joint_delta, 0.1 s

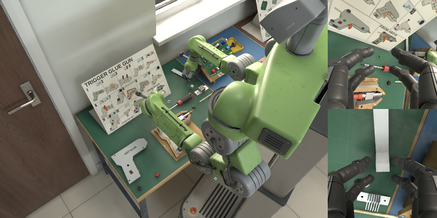R joints 18 -2 61 22 28 -91 98, 530 -339 779, 8 0 -100, 1 -100 0, 33, tips 19 -25 146, 18 24 146, -18 24 146, -18 -24 146. L joints -12 -38 82 46 53 -68 119, 527 -20 903, 43 -58 -69, -2 -77 63, 28, tips 18 22 147, 18 -22 146, -18 -21 146, -18 21 146. Torso joints 753. Base. Camera -36 635 2009, 36 -46 -81, -79 -61 0

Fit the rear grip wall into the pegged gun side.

R501521466490491523487486t500508498i500489497m500489497r500511497 L500498501501500500500501t500499500i500499500m500500500r500500500 B500500500
